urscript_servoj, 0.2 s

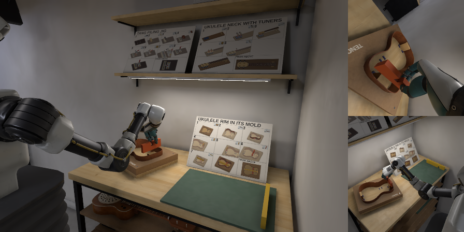R joints 47 10 79 33 -88 -67, 653 -252 1025, 37 -19 -91, 44 90 0, 12, tips 15 32 124, 24 59 126, 6 59 125, -11 43 56, -22 42 51. Torso joints 394. Base. Camera -376 -691 1414, 93 29 -21, 30 -95 0
servoj([0.8140, 0.1814, 1.3844, 0.5810, -1.5428, -1.1705])
rq_move(224)
set_thumb([0.015, 0.032, 0.124])
set_index([0.024, 0.059, 0.126])
set_middle([0.006, 0.059, 0.125])
set_ring([-0.011, 0.043, 0.056])
set_little([-0.022, 0.042, 0.051])
set_torso([0.394])
set_base([0.000, 0.000, 0.0000])

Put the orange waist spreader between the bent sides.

servoj([0.8511, 0.0791, 1.3203, 0.4478, -1.4930, -1.1395])
rq_move(255)
set_thumb([0.016, 0.042, 0.122])
set_index([0.023, 0.054, 0.124])
set_middle([0.006, 0.055, 0.124])
set_ring([-0.010, 0.043, 0.056])
set_little([-0.022, 0.042, 0.052])
set_base([0.000, 0.000, -0.0004])
